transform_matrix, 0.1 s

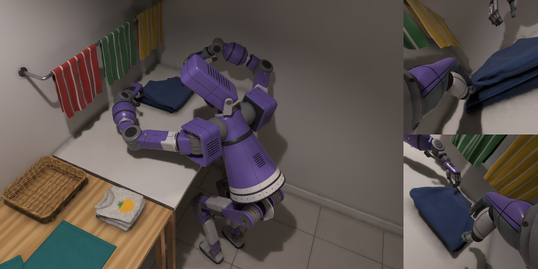R 584 -203 992, 17 7 -98, 72 67 17, 50, tips 15 14 124, 21 79 125, 4 79 125, -13 79 122. L 707 82 880, 29 -49 -82, -42 70 -57, 0, tips 16 -45 121, 16 -61 126, 4 -56 124, -13 -52 122. Base. Camera -624 902 2032, 51 -52 -69, -67 -74 5
right matrix: -0.675 0.719 0.166 0.584 0.735 0.675 0.068 -0.203 -0.063 0.168 -0.984 0.992; gripper: 0.050; thumb: 0.015 0.014 0.124; index: 0.021 0.079 0.125; middle: 0.004 0.079 0.125; ring: -0.013 0.079 0.122
left matrix: -0.857 -0.423 0.293 0.707 -0.515 0.701 -0.494 0.082 0.003 -0.574 -0.819 0.880; gripper: 0.000; thumb: 0.016 -0.045 0.121; index: 0.016 -0.061 0.126; middle: 0.004 -0.056 0.124; ring: -0.013 -0.052 0.122
base: 0.000 0.000 0.000

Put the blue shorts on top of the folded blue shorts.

right thumb: 0.015 0.015 0.124; ring: -0.013 0.080 0.122
left matrix: -0.857 -0.424 0.294 0.707 -0.516 0.700 -0.493 0.083 0.004 -0.574 -0.819 0.879; thumb: 0.020 -0.070 0.107; index: 0.020 -0.037 0.116; middle: 0.004 -0.049 0.120
